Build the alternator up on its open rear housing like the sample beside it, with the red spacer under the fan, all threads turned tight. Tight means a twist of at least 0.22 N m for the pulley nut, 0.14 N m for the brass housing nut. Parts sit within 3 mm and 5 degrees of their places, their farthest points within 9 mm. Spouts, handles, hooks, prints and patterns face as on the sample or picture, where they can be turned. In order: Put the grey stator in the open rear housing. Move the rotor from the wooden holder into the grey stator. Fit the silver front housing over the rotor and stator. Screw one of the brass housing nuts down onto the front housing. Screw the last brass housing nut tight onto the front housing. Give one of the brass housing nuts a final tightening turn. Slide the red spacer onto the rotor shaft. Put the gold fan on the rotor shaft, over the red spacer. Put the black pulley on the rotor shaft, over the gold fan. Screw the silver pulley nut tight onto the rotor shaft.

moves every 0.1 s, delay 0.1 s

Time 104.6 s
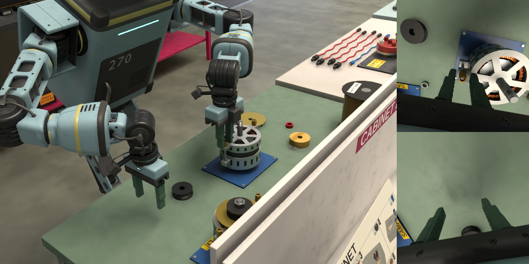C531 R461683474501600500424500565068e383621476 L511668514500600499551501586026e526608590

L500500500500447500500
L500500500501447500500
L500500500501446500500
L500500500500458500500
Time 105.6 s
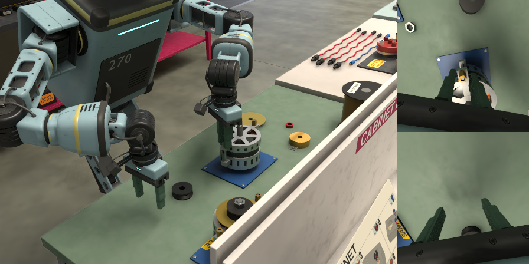C531 R461683474501600500424500565068e383621476 L510667514500600499457501590026e526609590

hold
hold
hold
L500500500500500500474
hold
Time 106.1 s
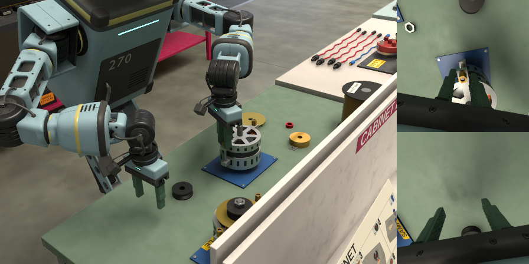C531 R461683474501600500424500565068e383621476 L510668514500600499457501590023e526609590

hold
hold
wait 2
L500500500500512500500
L500500500500533500500
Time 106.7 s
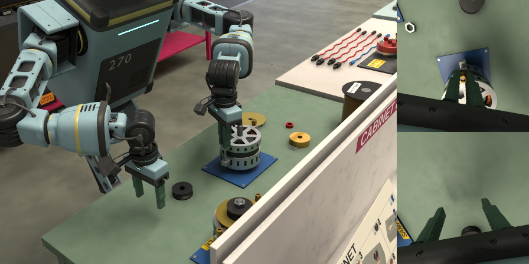C531 R461683474501600500424500565068e383621476 L510668514500600499459501591012e526609590

L500500500500548500500
L500500500499553500500
L500500500499553500500
L500500500499553500500
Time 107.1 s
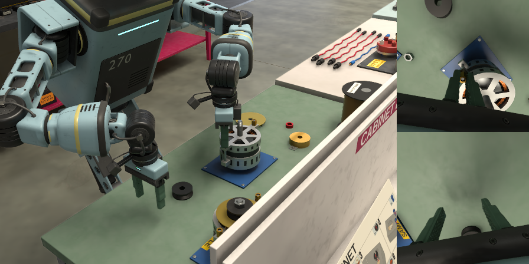C531 R461683474501600500424500565068e383621476 L510668514500600499528501596012e526609590

L500500500499554500500
L500500500499554500500
L500500500499553500500
L500500500499553500500
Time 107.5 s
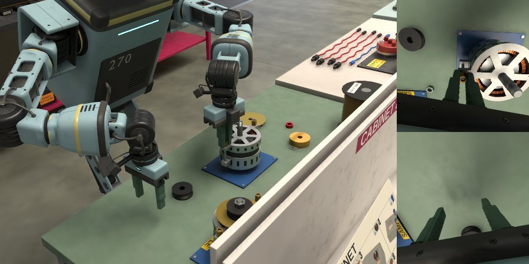C531 R461683474501600500424500565068e383621476 L511668514501600499589500546012e526609590

L500500500499554500500
L500500500499554501500
L500500500499554501500
L500500500499553501500
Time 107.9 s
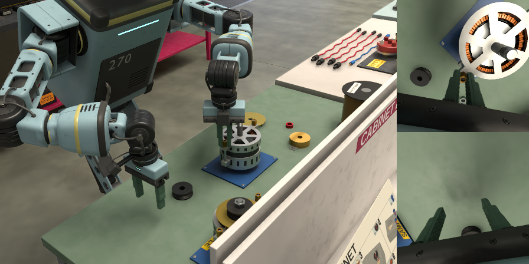C531 R461683474501600500424500565068e383621476 L511668514501600499595499468012e526608590

L500500500499553501500
L500500500499553501500
L500500500499554501500
L500500500499554501500
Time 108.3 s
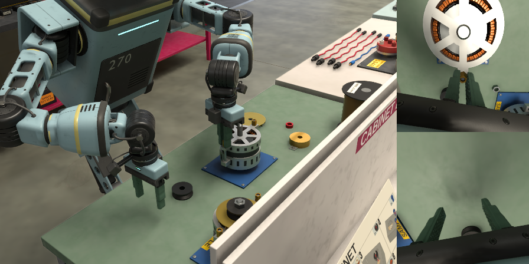C531 R461683474501600500424500565068e383621476 L511668514501600499543499410012e526608590

L500500500499553501500
L500500500499553500500
L500499500500554500500
L500499500500554500500
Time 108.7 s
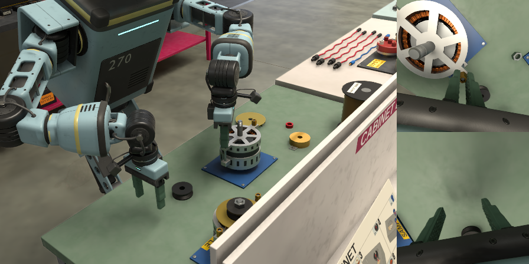C531 R461683474501600500424500565068e383621476 L511668514500600499465499406012e526608590

L500499500499553500500
L500499500499553500500
L500499500499554500500
L500499500500555500500
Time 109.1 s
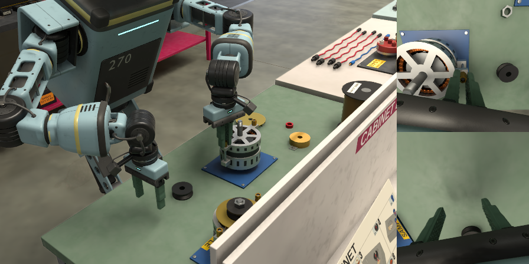C531 R461683474501600500424500565068e383621476 L511668514500600499409500459012e526608590

L500499501500543500500
L500499501500522500500
hold
hold
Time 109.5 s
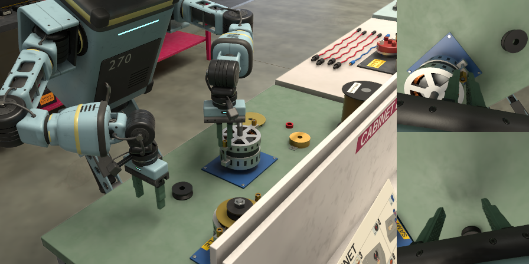C531 R461683474501600500424500565068e383621476 L511668514500600499400501506013e526608590

L500499500500502501513
hold
L500500500
L500501500500500500500
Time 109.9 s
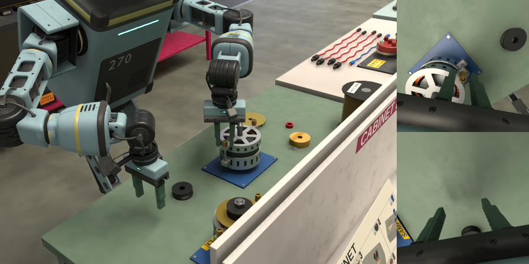C531 R461683474501600500424500565068e383621476 L511668514500600499400500507026e526608590

L500501500500497500500
L500500500500481500500
L500500500500463500500
L500500500500455500500
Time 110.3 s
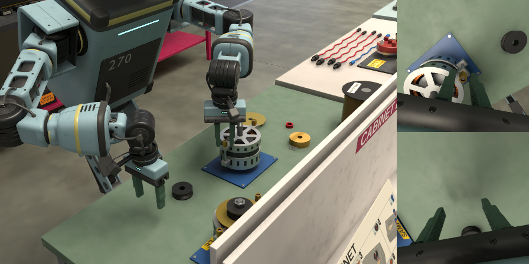C531 R461683474501600500424500565068e383621476 L511668514500600499401500488026e526608590

L500500500500454500500
L500500500500454500500
L500500500501454500500
L500500500501453500500
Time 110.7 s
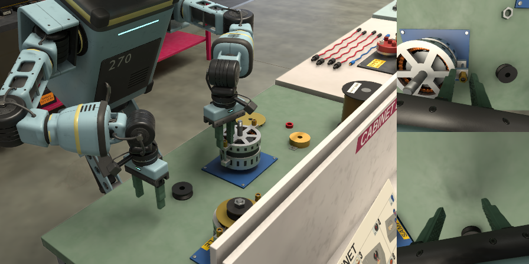C531 R461683474501600500424500565068e383621476 L511668514500600499432499427026e526609590

L499500500500453500500
L499500500500454500500
L500500500500454500500
L500500500500454500500
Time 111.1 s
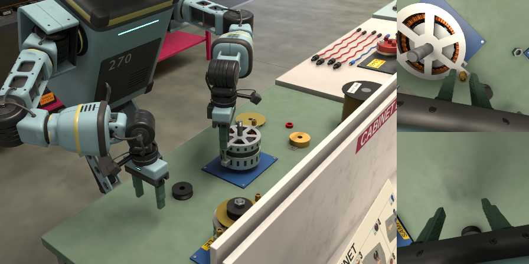C531 R461683474501600500424500565068e383621476 L510668514500600499503499400026e526609590

L500500500500457500500e501497500
L500500500500473500500
L500500500500490500500
hold
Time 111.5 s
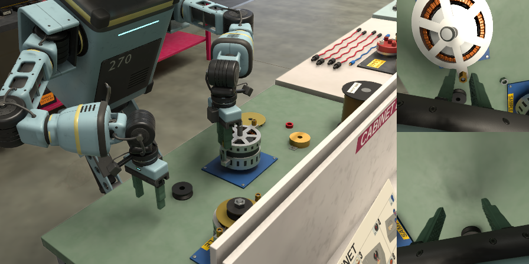C531 R461683474501600500424500565068e383622476 L510668514500600499543499410026e527608590

hold
L500500500500501500474
hold
hold
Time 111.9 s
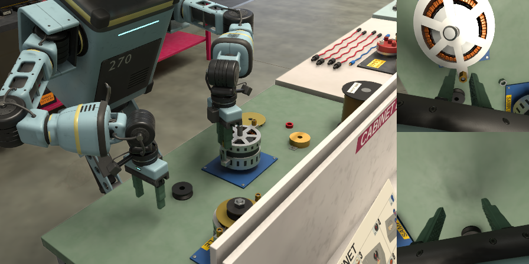C531 R461683474501600500424500565068e383622476 L510668514500600499543499410016e527608590

hold
L500500501500503500500
L500500501500521500500
L500500500500538500500
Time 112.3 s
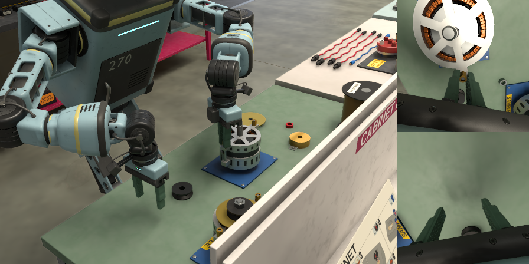C531 R461683474501600500424500565068e383622476 L511668514500600499539499408013e527608591

L500500500500530500500
hold
hold
hold
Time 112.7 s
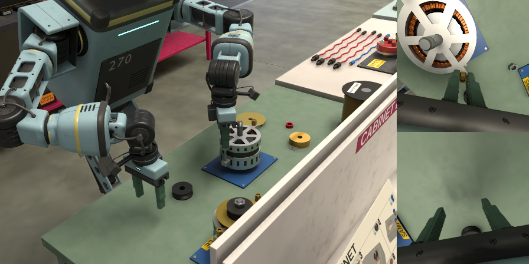C531 R461683474501600500424500565068e383622476 L511668514500600499507499400014e527608590

L500500500500501500516
hold
L500500500500500500500
hold
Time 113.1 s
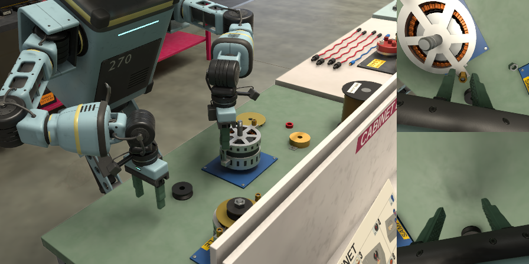C531 R461683474501600500424500565068e383622476 L511668514500600499506499400030e526608590

L500495500
L500486501
L501478501
L501474500
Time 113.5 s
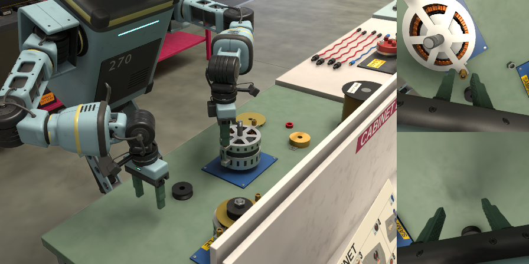C531 R461683474501600500424500565068e383622476 L511663514500600499507499400030e527605591

L504473504500496500500
L509475512500488500500
L516479519500483500500
L521486525501482500500
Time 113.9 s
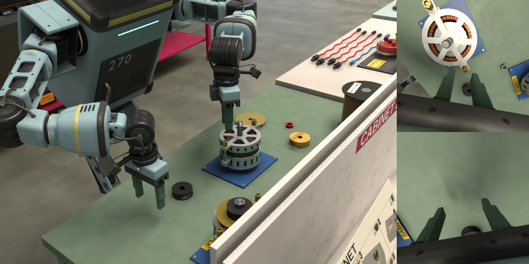C531 R461683474501600500424500565068e383622476 L516651520501600499525499403030e532600595

L523492528501481500500
L523497529500481500500
L523501530500481500500
L523505529501481500500
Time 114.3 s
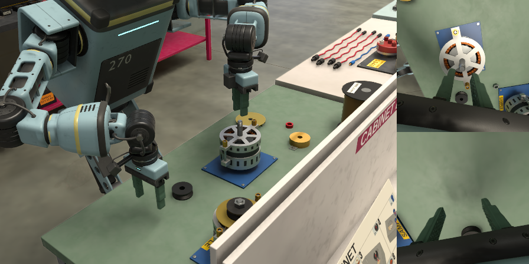C531 R461683474501600500424500565068e383622476 L525650531501600499548499413030e541599608

L522511527501481500500
L520517525501482500500
L515522519501485500500
L507524510500490500500
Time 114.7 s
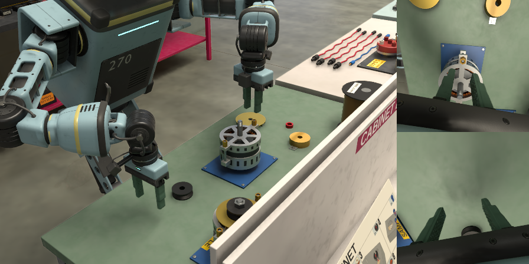C531 R461683474501600500424500565068e383622476 L534657541500600500570500428030e547602618

L502519503500495500500
L500509501500498500500
L500501500
hold
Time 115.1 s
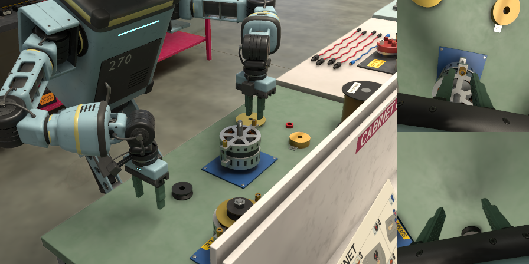C531 R461683474501600500424500565068e383622476 L534662542500600500573500432030e548605619

hold
hold
L499506500500499500500e500499500
L499512500500498500500
L499514500
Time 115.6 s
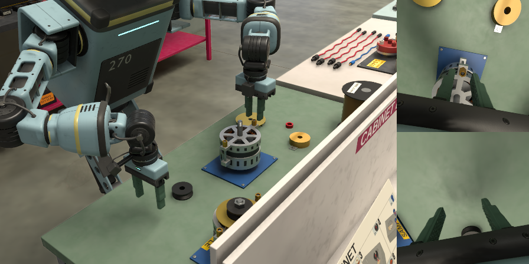C531 R461683474501600500424500565068e383622476 L534664542500600500574500433030e547605619

L500513500500496500500
L500508500500481500500
L500503499500464500500
L500500499500455500500
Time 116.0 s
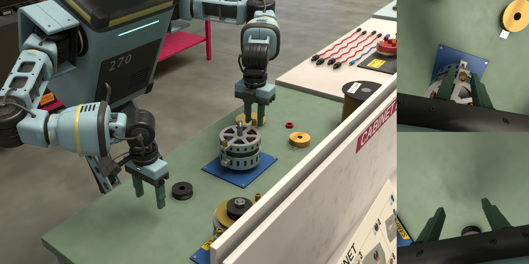C531 R461683474501600500424500565068e383622476 L534668542500600500590500456030e547607618

L500500500500453500500
L500500501500454500500
L500500501500457500500
L500500500501473500500
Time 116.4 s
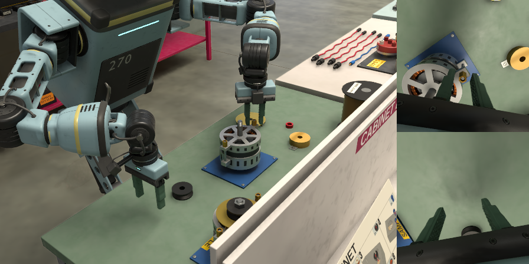C531 R461683474501600500424500565068e383622476 L534668542500600499597500523030e547608619

hold
L499500500500499500500
hold
hold
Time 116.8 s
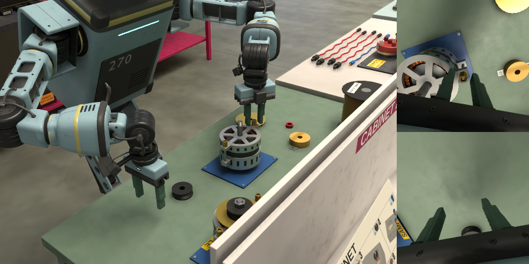C531 R461683474501600500424500565068e383622476 L534668542500600500595500531030e547608618

L500500500500500500471
hold
hold
hold
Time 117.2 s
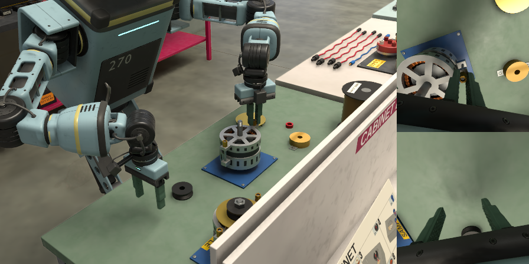C531 R461683474501600500424500565068e383622476 L534668542500600500595500531012e547608619

L500500499500504500500
L500500499500520500500e499496498
L500500499500538500500
L500500499499547500500
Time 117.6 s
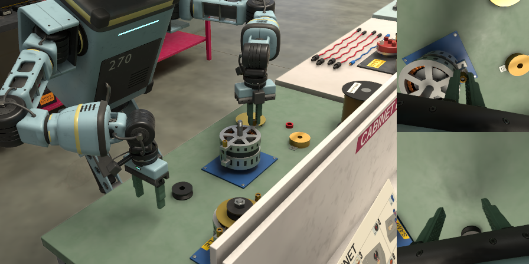C531 R461683474501600500424500565068e383621476 L534668542500600500600500494012e547607618

L500500499499549501500
L500500499499549501500
L500500499499549501500
L499499499499549501500
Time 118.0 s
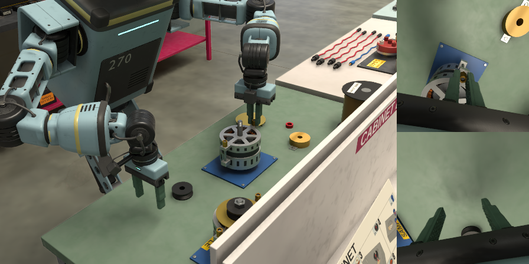C531 R461683474501600500424500565068e383622476 L534668542500600500570500428012e547607618

L499499499500548501500
L499499500500548501500
L499499500500549501500
L499499500500549501500
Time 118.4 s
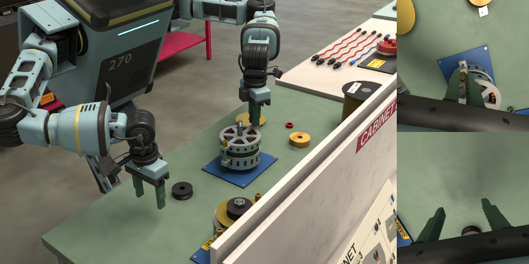C531 R461683474501600500424500565068e383621476 L534668542501600500514500401012e547607618

L499499500500549501500
L499499500500550501500
L499499500500547501500
L500499500500530501500
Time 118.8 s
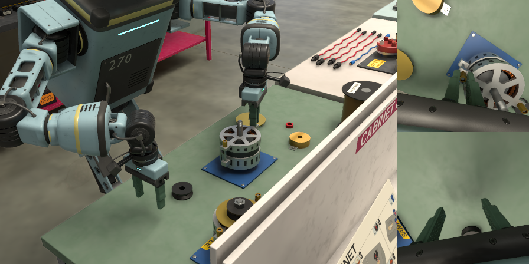C531 R461683474501600500424500565068e383621476 L534668542500600500447500415013e547608618

hold
L500499500500503500500
hold
L500499500500505500500
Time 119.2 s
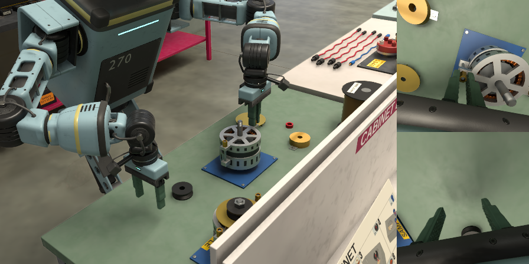C531 R461683474501600500424500565068e383621476 L534668542499600500439499420013e547608619

L500499500500523500500e500496499
L500499500500538500500
L500499500500529500500
hold
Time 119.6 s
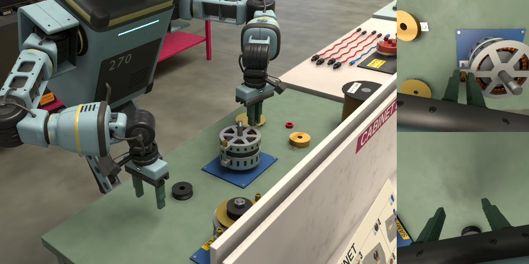C531 R461683474501600500424500565068e383622476 L534668542500600500415500448014e547607618

hold
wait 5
L500499500499501500533
hold
L500499500500500500500
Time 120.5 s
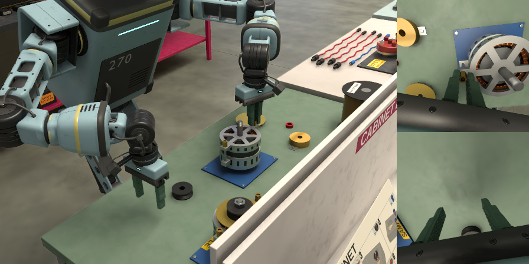C531 R461683474501600500424500565068e383622476 L534668542500600500413500450025e547607619

hold
hold
hold
L500495501
L500487501
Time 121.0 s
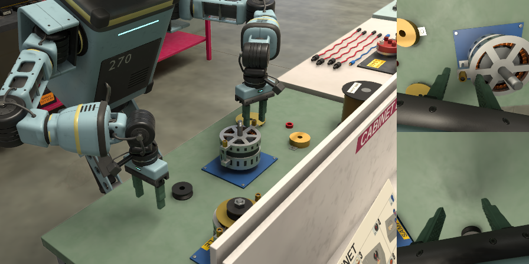C531 R461683474501600500424500565068e383622476 L534667542500600500413500450046e547606618

L501479501
L501476500
L505479506500497500500
L514485517500492500500
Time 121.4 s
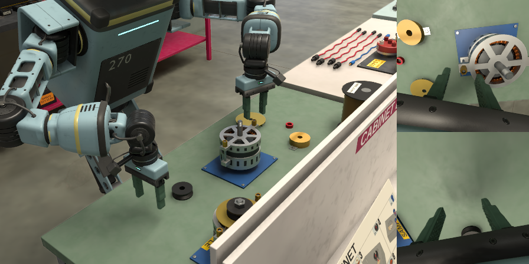C531 R461683474501600500424500565068e383622476 L535658543500600500414500450046e548602620

L523493528500488500500
L529500535500485500500
L531506538500483500500
L531511538501483500500e507502537
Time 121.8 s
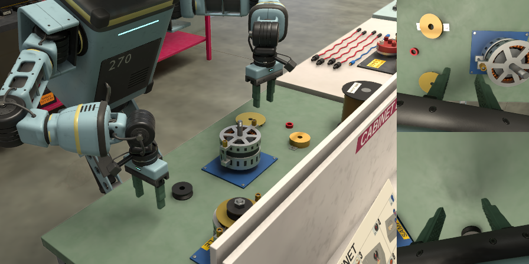C531 R461683474501600500424500565068e383622476 L546656555500600499425499434046e553602635

L531515537501484500500e505503535
L530518536500484500500e503506534
L528523535500483500500
L526528533501483500500
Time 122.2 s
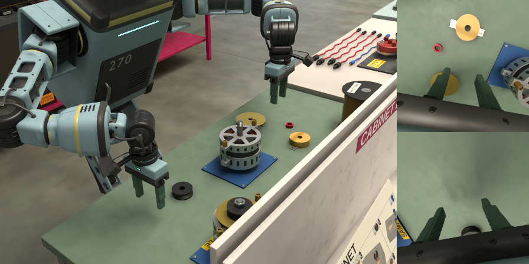C531 R461683474501600500424501565068e383621476 L559663570500600499444499417046e555604649

L522534528501483500500
L518538521500484499500
L512537515500486499500
L506529508500490499500
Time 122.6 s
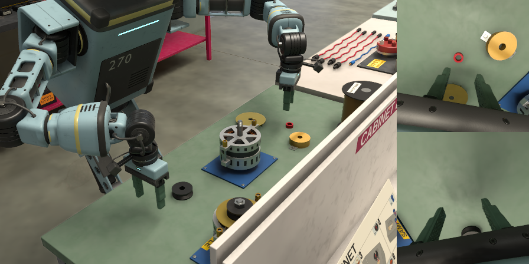C531 R461683474501600500424500565068e383622476 L569678581500600500466500406046e554611656

L502518503500494500500
L500508500500497500500
hold
hold
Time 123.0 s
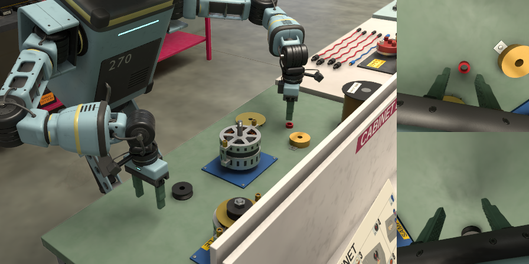C531 R461683474501600500424500565068e383622476 L570685582500600500475500403046e554613656

hold
L500506499
L500512499
L501516499
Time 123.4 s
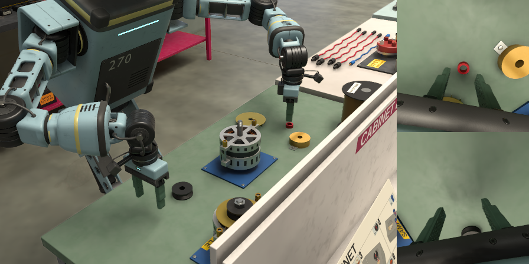C531 R461683474501600500424500565068e383622476 L570688582500600500474500403046e554614655

L501517499
L500516500
L499513500
L499508500
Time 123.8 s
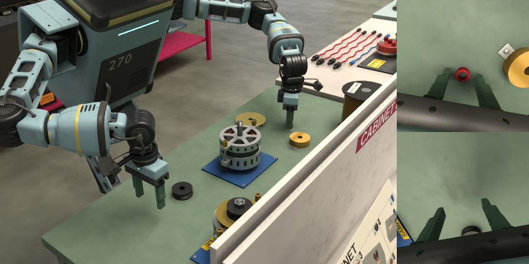C531 R461683474501600500424500565068e383622476 L570694581500600500474500403046e554618654

hold
hold
L501500500500500500460
L501500500500500500460
L500500500500500500460
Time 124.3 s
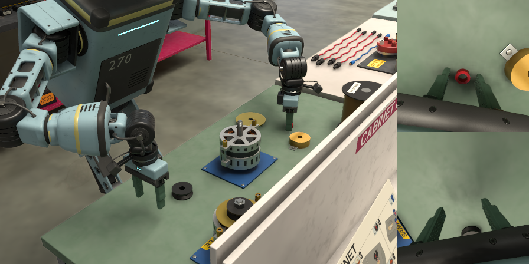C531 R461683474501600500424500565068e383622476 L570695581500600500474500403032e554618654

L500500500500500500468
hold
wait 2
L500499500
L500496500
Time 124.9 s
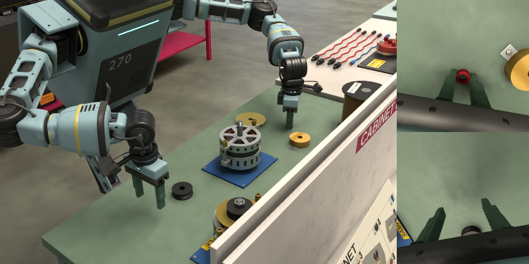C531 R461683474501600500424500565068e383622476 L570695581500600500474500403025e554618654

L499490500
L499482498e502489501
L496470494e502484500
L492461490e502482498
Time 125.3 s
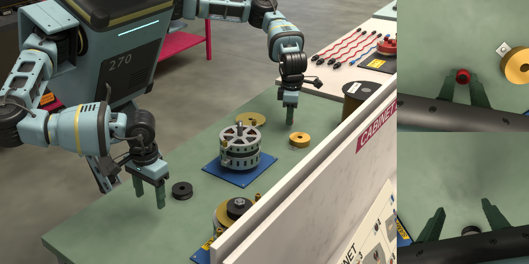C531 R461683474501600500424500565068e383622476 L569687581500600500474500403025e554614654

L488458484
L482461478
L478464473
L476468470
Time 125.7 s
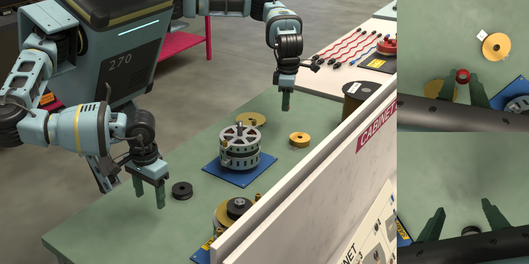C531 R461683474501600500424500565068e383622476 L561670572500600500474500403025e555607649

L475472468
L473475466
L472478465
L471481464e493489465
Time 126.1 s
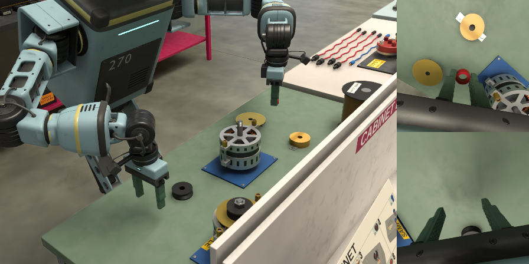C531 R461683474501600500424500565068e383622476 L549659558500600500474500403025e553603635

L470483464e491488463
L470485463
L469489463
L469490462499500500500
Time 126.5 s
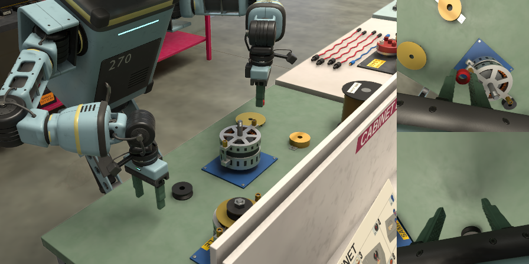C531 R461683474501600500424500565068e383622476 L535652543500600501474501403025e547599619

L470495463
L472499466
L480506476
L489511487
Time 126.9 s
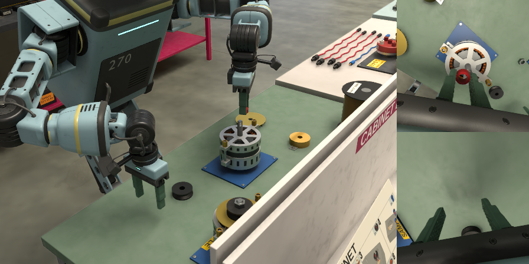C531 R460683474501600500424500565068e383621476 L523652529500600500474500403025e540599605

L496509495
hold
hold
hold
L500504501
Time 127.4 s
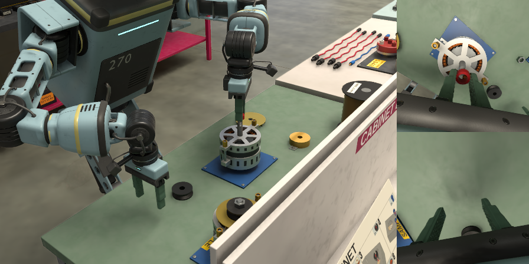C531 R461683474501600500424500565068e383621476 L522654528500600500474500403025e539600604

L500508502
L500511502
L500512500
L499512500
